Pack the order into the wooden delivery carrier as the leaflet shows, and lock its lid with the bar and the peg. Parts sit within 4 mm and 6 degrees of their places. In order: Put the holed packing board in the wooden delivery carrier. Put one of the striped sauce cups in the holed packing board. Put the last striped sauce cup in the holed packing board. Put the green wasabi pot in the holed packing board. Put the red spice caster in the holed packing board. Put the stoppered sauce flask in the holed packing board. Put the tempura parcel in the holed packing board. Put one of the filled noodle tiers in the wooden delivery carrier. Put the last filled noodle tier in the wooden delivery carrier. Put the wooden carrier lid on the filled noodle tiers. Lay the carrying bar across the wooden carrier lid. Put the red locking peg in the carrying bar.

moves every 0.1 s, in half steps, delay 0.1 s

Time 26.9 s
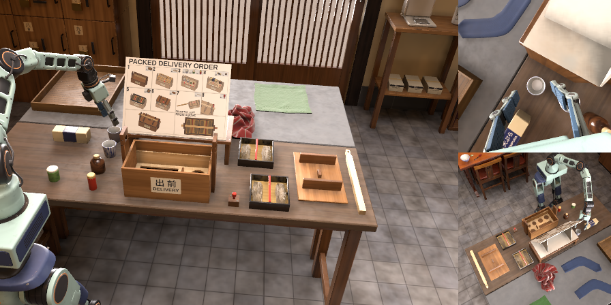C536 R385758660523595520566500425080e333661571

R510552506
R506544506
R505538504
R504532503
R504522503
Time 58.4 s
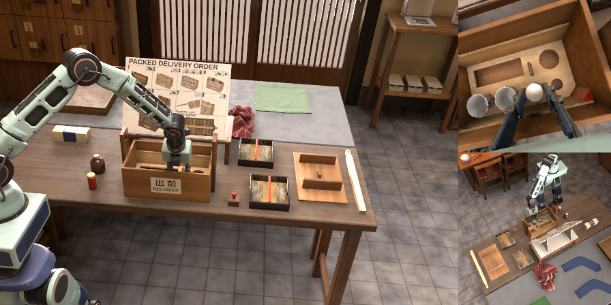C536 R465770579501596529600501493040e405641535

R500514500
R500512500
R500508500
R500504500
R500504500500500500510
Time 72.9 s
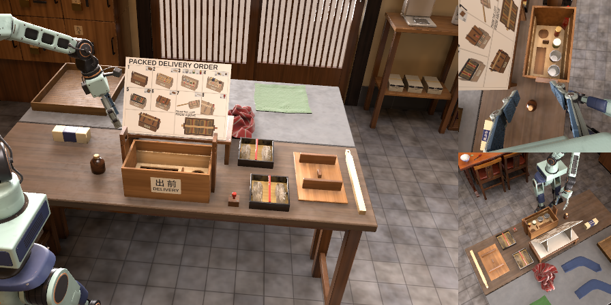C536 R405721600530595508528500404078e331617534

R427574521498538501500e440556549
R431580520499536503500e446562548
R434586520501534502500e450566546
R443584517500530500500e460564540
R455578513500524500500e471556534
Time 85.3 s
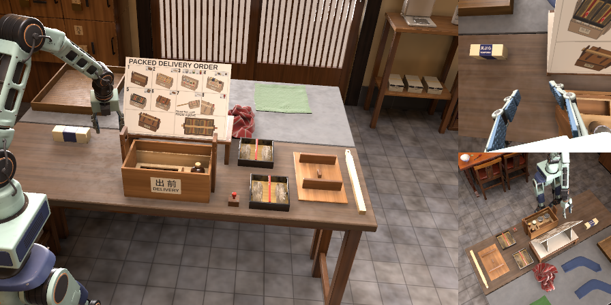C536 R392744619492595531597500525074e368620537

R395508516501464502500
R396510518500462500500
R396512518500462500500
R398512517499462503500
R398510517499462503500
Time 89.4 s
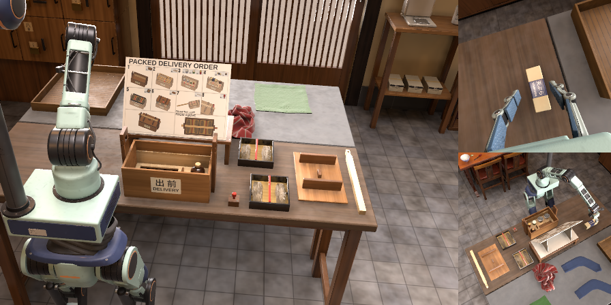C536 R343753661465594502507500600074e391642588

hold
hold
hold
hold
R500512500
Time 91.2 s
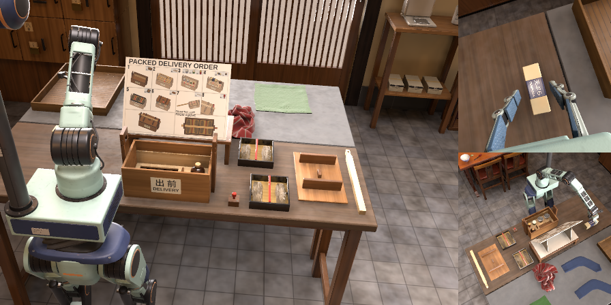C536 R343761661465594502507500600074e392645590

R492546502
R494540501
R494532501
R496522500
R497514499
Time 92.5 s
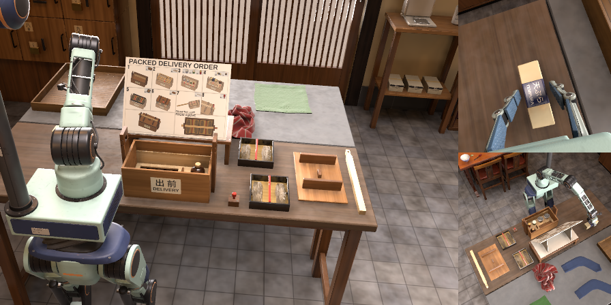C536 R341773661466594502508501600074e389653594

R500500500500500500460
R500500500500500500460
R500500500500500500460
R500500500500500500490
R500500500500500500490
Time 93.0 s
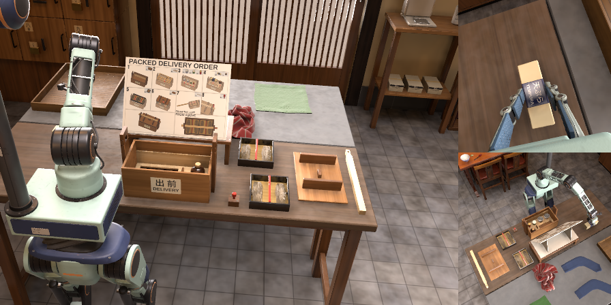C536 R341773661466594502508501600051e389653594

R500500500500500500490
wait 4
R500480500
R503456496
R515440485
R529434473
R546430459
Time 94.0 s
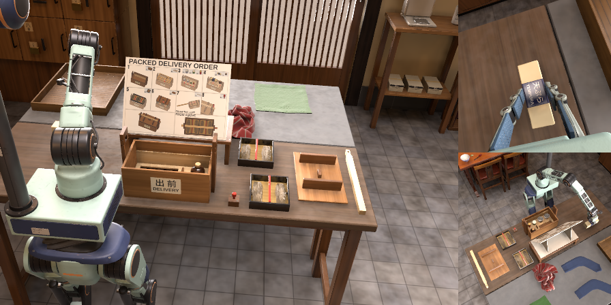C536 R343764659466594503508500600051e392644589

R555430447
R563434440
R566438437
R566442437
R567442436
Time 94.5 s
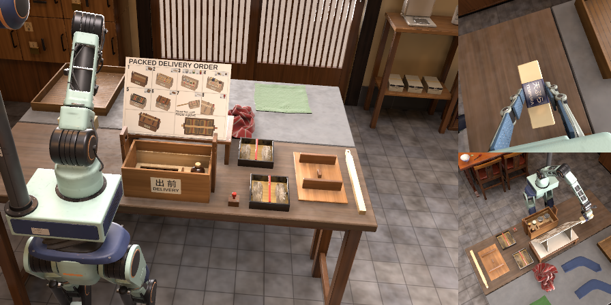C536 R358746644466594503508499600051e403625573

R568444438
R574446439
R578450442
R582456446500498500500
R590466456
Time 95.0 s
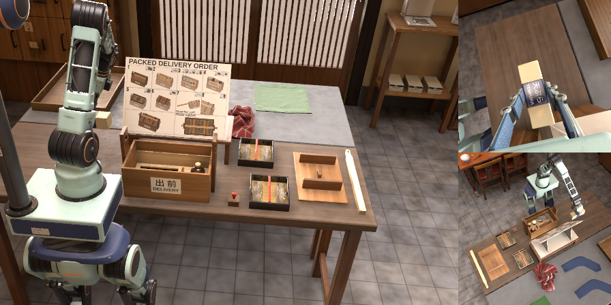C536 R376733629466594503508499600051e408614557

R597478465500500500500
R605488475500500500500
R608494480
R606500481502500499500
R607504483
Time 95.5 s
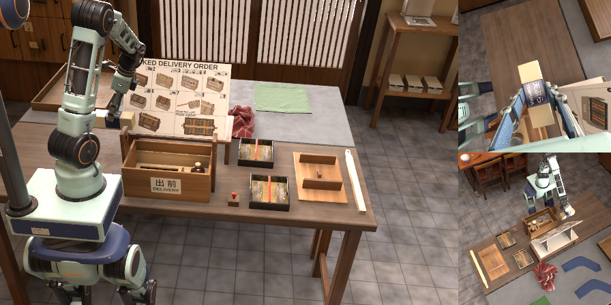C536 R403727620466594504507498600051e414610546

R606504481502500499500
R605506479e526508502
R600510470502500499500
R587514464
R571518454501500497500
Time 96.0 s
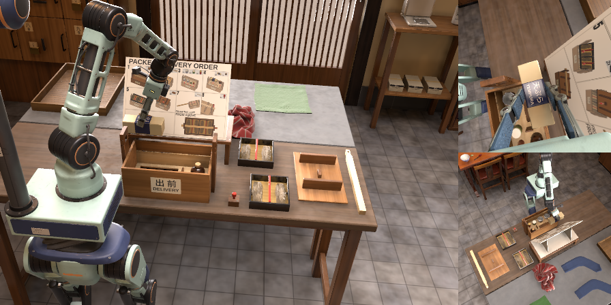C536 R431729614466594506507496600051e423612546

R549522448
R529534448
R517548452502500499500
R507564467
R500574479
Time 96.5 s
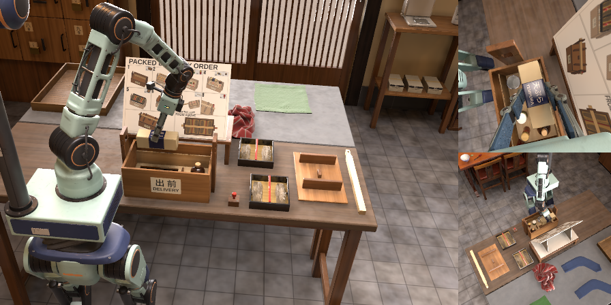C536 R444738601467594507507495600051e428613543

R495574491
R495566498502500499500
R496554502
R496542502502500499500
R498528501
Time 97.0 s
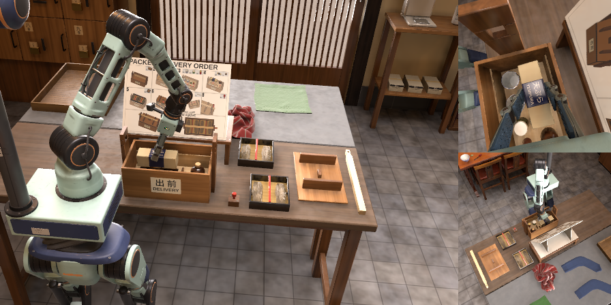C536 R443757598466594508507494600051e438620550

R498518501
R500510500
R500502500
hold
hold
hold
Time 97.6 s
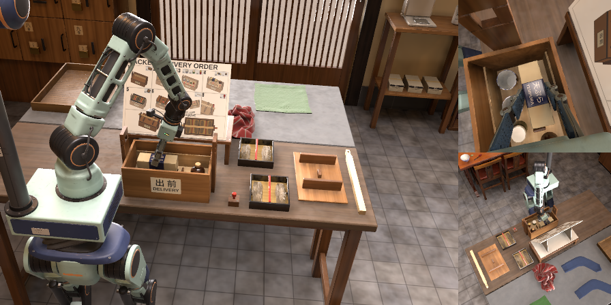C536 R442761599467594508507494600051e439622551

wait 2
R500506500
R500512500
R501514502
R501514502
R498514501
R498514501
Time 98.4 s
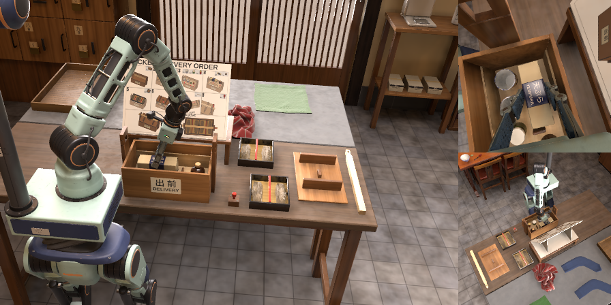C536 R442764599467594508507494600051e441624553

R500512500
R501510502
R500506500
R500502500
hold
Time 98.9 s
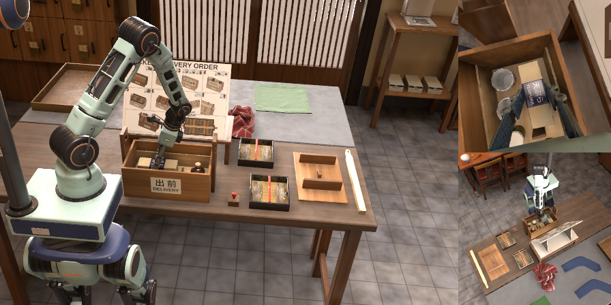C536 R442767599467594508507494600051e443625554

hold
R500510500
R500520500
R501520502
R501512502
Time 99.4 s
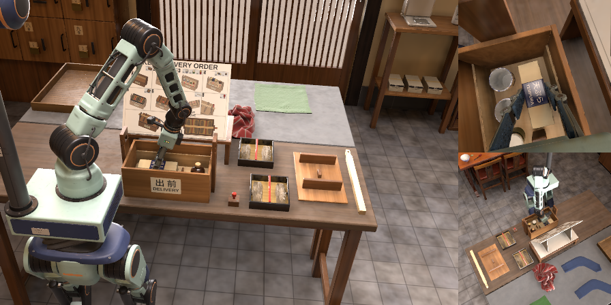C536 R442770599466594508507494600051e444627555

R500504500
R500502500500500500510
R500502500500500500505
hold
hold
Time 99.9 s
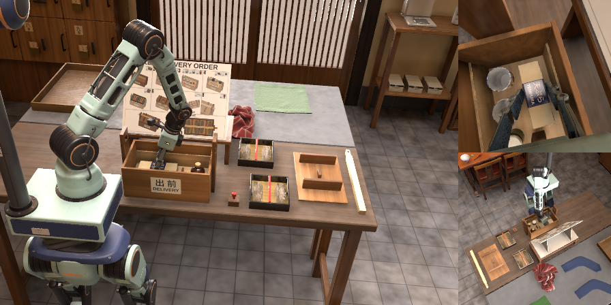C536 R442771599467594508507494600056e445628556

hold
hold
R501480497
R500454496
R500432496
R499422494
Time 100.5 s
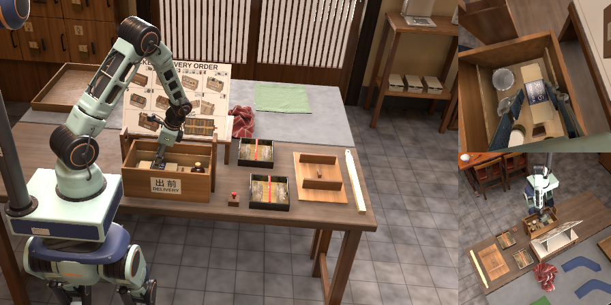C536 R442764599467594508507494600056e442625554

R507426492500504500500
R521434488499508503500
R541436482498516505500
R560434476499524507468
R570436473499530507500
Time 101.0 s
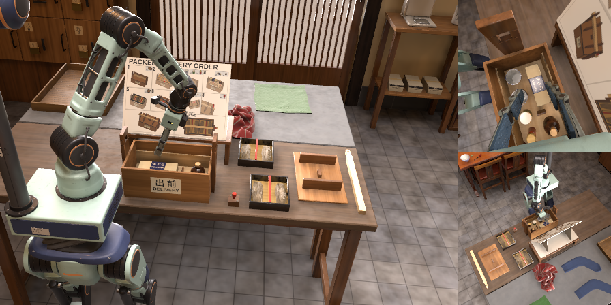C536 R449745595466593511516494599056e434615543

R578436471499534507500
R582440471502534508500
R584442470502534508500
R584444470502534508500
R585448472502534508500
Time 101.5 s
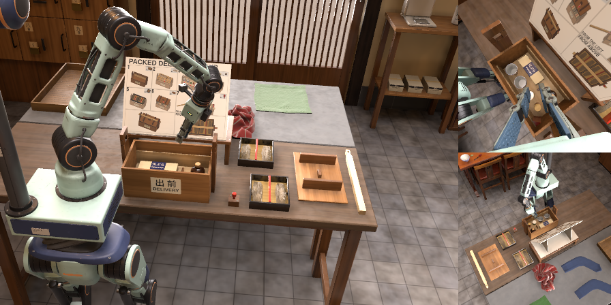C536 R470728587465591523546495589024e434612534

R588454470502536508500
R588462470502536508500
R588480470503534505500
R589500472505534504500e541522500
R589520474506536506500
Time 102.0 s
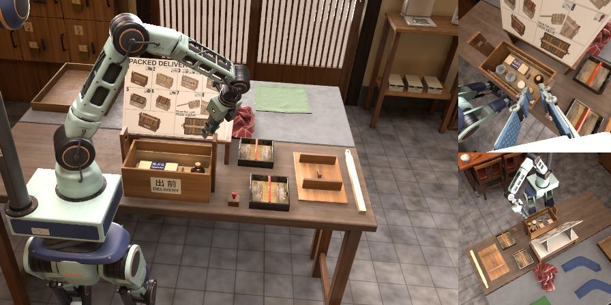C536 R494718579469588536573497569024e441615530

R590534476505536504500
R589548479505536504500
R586554483505536504500
R584560486506536503500
R584562486505538502500
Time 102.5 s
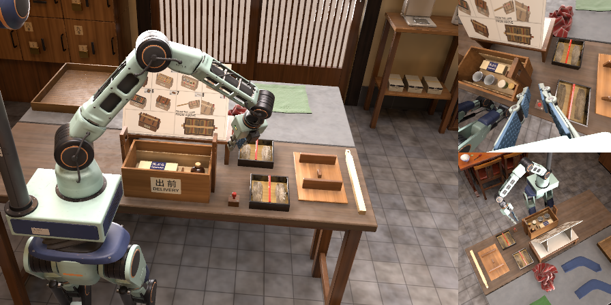C536 R518730573479585549591500541024e456625529

R583564489507538501500
R583566489507536501500
R581570490507536501500
R577570495507534501500
R563568498506530499500
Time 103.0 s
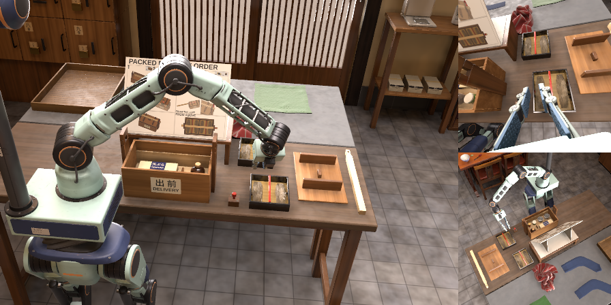C536 R540748570494581559600501508024e470640526

R549564503504524498500
R532556508502514499500
R517550514502508499500
R507536512
R500524509
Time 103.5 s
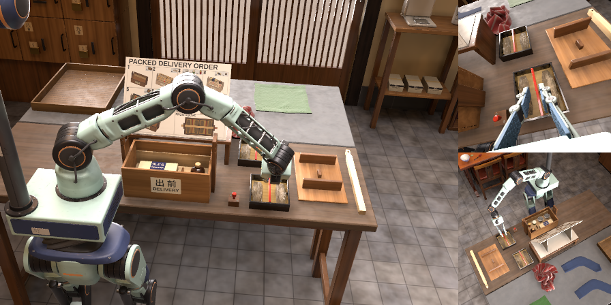C536 R550763572503579562600502493024e478653525

R500512504
hold
hold
hold
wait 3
R499520507
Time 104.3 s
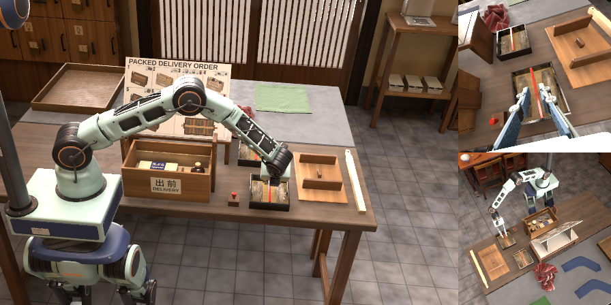C536 R550765572504579561600501493024e479654525

R499542514
R499552519
R500546516499500498500
R500536513
R501530511
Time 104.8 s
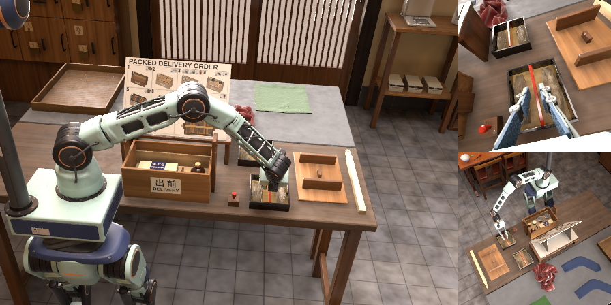C536 R550775576504579561600501493024e482661527

R501522506
R500514504
hold
R500502500
hold
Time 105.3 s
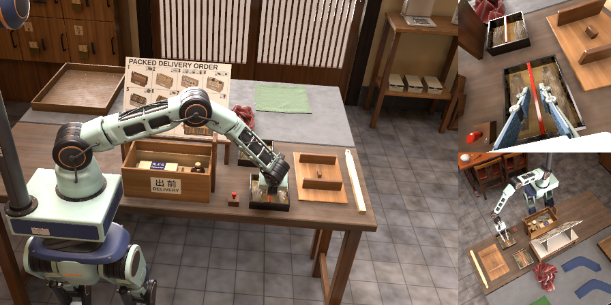C536 R550780578504579561600500493024e483665528

hold
hold
R500500500500500500476
hold
hold
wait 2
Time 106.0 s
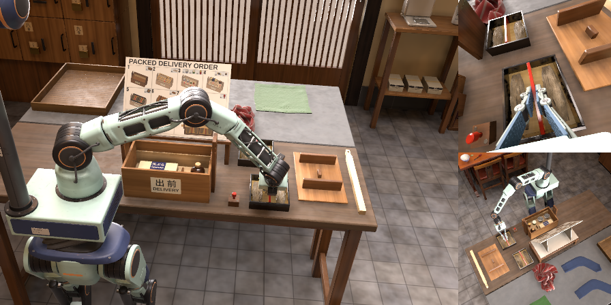C536 R550780578504579561600500493008e483665528

hold
hold
hold
R500476500e493484508
R498452501
R489422504
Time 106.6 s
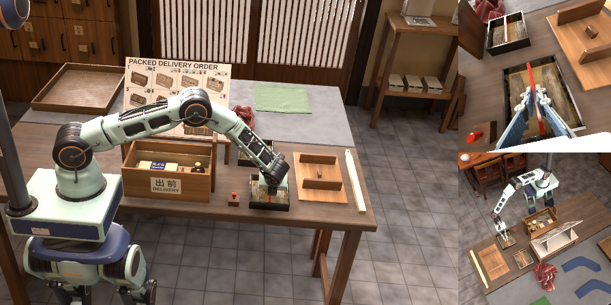C536 R550779577504579561600501493007e483664528

R478406505
R468396508
R463398511
R457398512
R454398512
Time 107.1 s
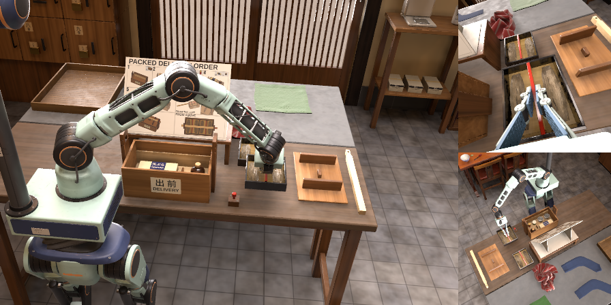C536 R544755579505579561600500492007e472643529

R452398512
R450402513
R446406514
R440410512
R433422511
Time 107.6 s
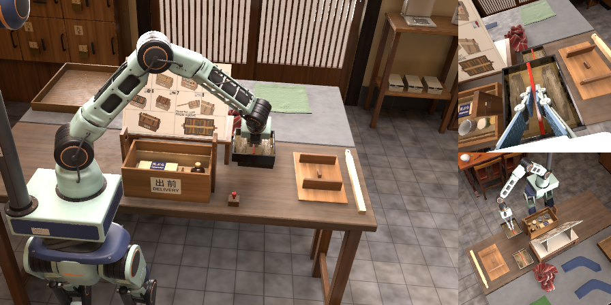C536 R531728583505579561600500493007e454624529

R425436509
R411454508
R399468507
R395484507
R392492507
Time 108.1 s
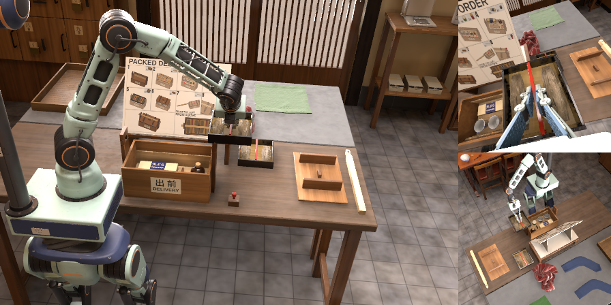C536 R508713585505579561600499492007e432610525

R391500505
R391504505
R402514504
R418524504500498504500
R443536504
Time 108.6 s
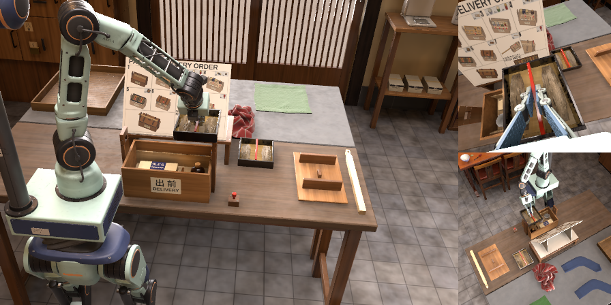C536 R480714587505579561600499493007e411604519

R466548505
R489564504500500500500
R503576501
R512574500
R513566500499500498500
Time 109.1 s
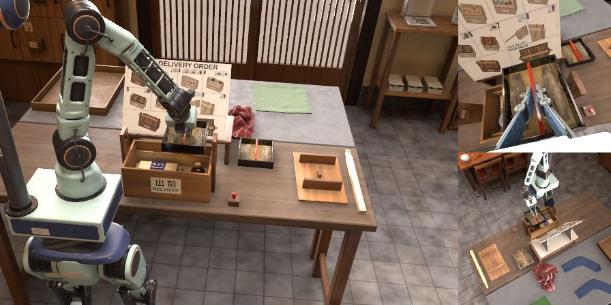C536 R471729588504579561600501493007e417605522

R511554499
R506542499
R504530498
R502520499
R499508498
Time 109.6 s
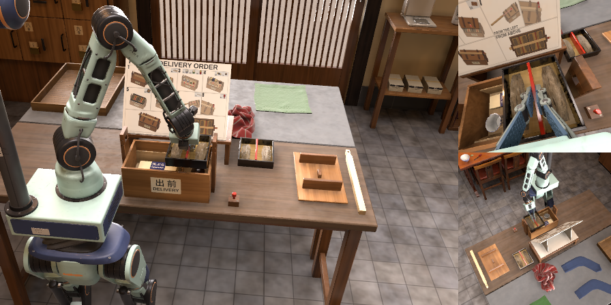C536 R473743588504580560600500493007e432610528

hold
hold
hold
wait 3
R502504499
R503510501503500501500
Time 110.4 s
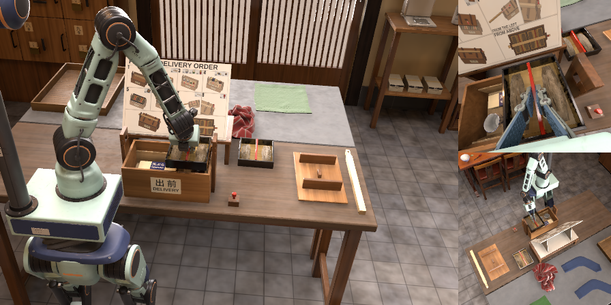C536 R473744588504580560600500493007e432610528

R503512501
R500512500
R497510499
R499508498
R500504500
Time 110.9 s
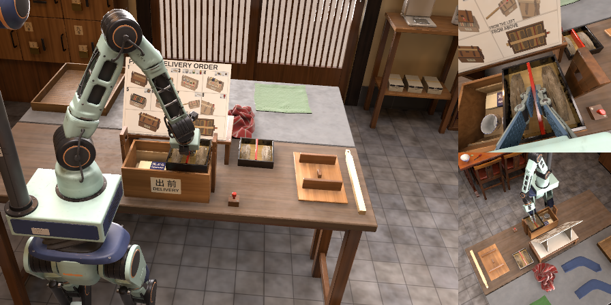C536 R474747588504579561600501493007e436612530

hold
hold
hold
R501512497
R502526499
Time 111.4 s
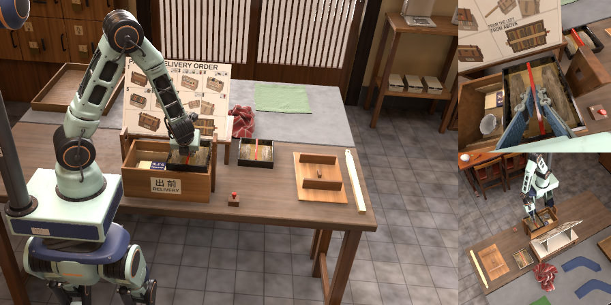C536 R474748588504579561600501493007e437613530

R502532499
R502528499
R501524497
R502518499
R500512500
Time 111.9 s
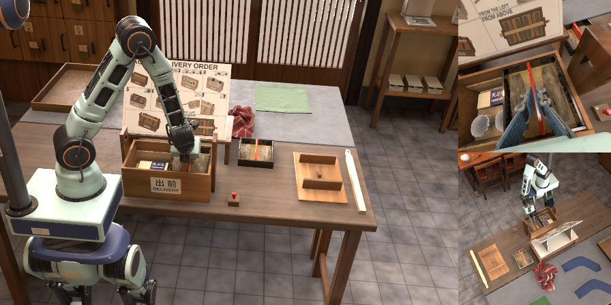C536 R474756587503579561600501493007e444617533

R500508500
hold
R500504500502500499512
hold
R499502498500500500500
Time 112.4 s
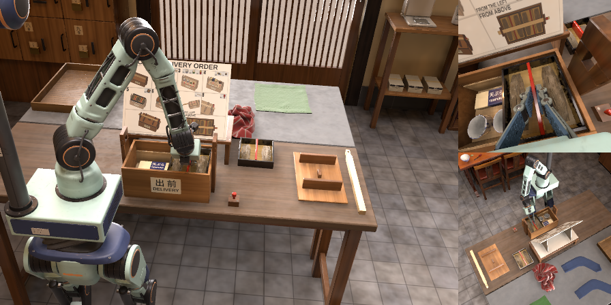C536 R474758588504579561600501493020e446619534

hold
hold
hold
R501480493
R499458485
R499446482
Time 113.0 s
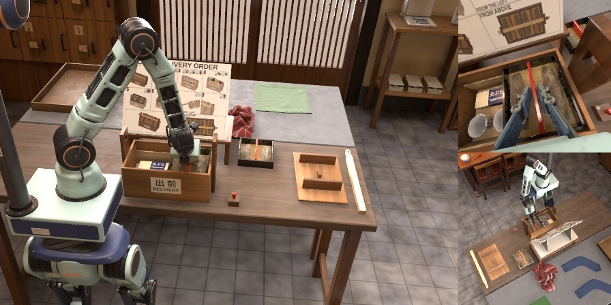C536 R474757587503579561600501493020e445618533

R501450493
R507450517
R514452542501500502504
R526452568
R535456581
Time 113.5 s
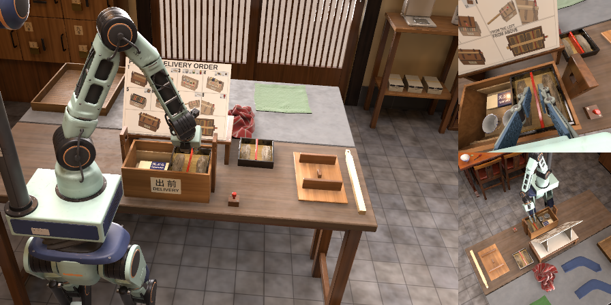C536 R476743589504579561600501493021e433611529

R545462582
R555472575500500500500
R569486560
R581498544
R594508531
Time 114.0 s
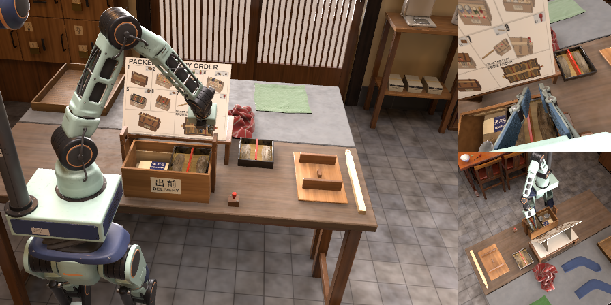C536 R489734609503579561600501493024e435614536

R601518522
R603526521
R602532524504502498500
R594540531505502497500
R588546541508502498500
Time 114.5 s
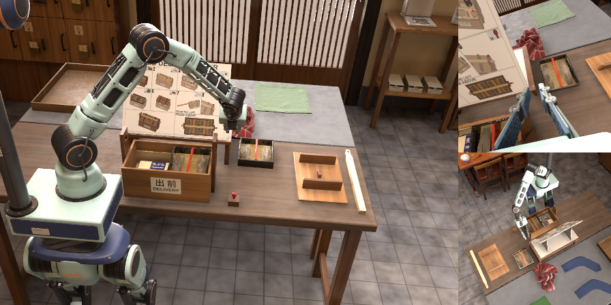C536 R516740617503579562600501493024e452628545

R580550550
R572556556506504499500
R557558555505504497500
R545558548505502497500
R527554537
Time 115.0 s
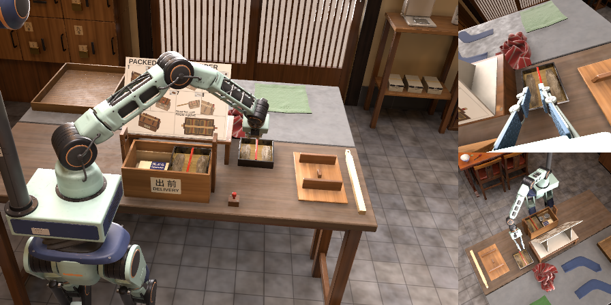C536 R537754630504576565600502492024e468651553

R514550526504502498500
R505536518
R503524510
R500510504
R498504501
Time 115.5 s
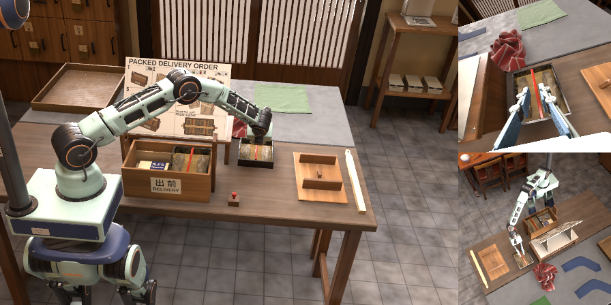C536 R541765636505575566600501492024e472664557

hold
hold
hold
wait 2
R500520509
R501542518
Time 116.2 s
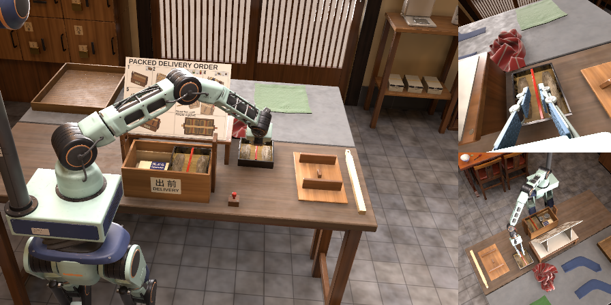C536 R541766636505575566600501491024e472664556

R500550521
R502544517
R502536512
R501530511
R500520509
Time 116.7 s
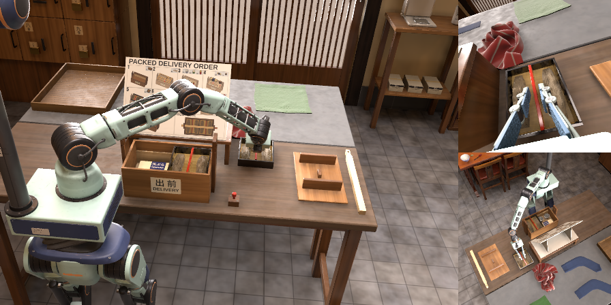C536 R541778641505575566600501491024e474674559

R500514504
hold
R500502500
hold
hold
R500500500500500500476
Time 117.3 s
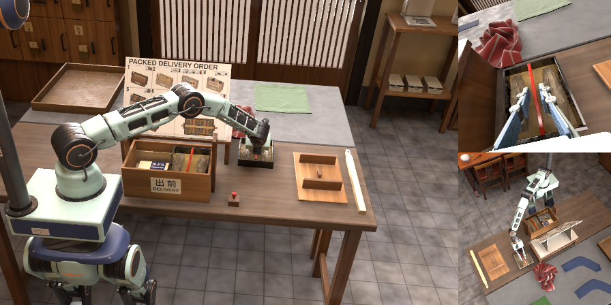C536 R541780642505575566600501491024e474678560

hold
hold
hold
hold
hold
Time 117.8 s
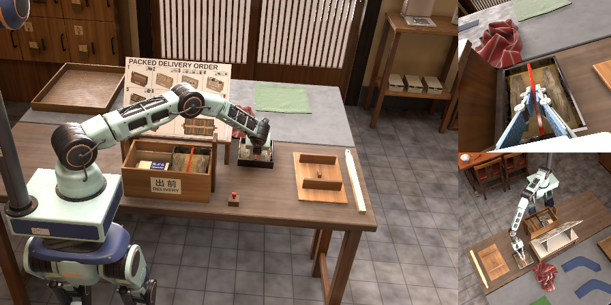C536 R541780642505575566600501491008e474678560

hold
hold
R500482500
R500462500
R501436502
R500420500e480444504
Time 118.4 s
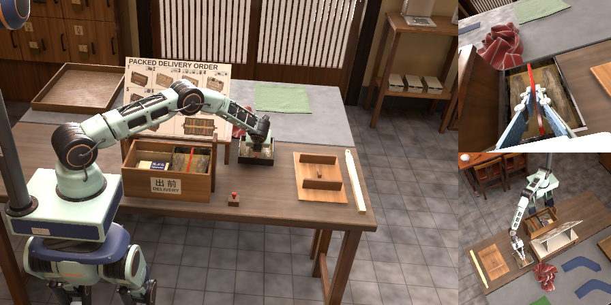C536 R541773642505575566600501491007e473672560

R500408500
R500408500
R501416497
R499428498
R500440500
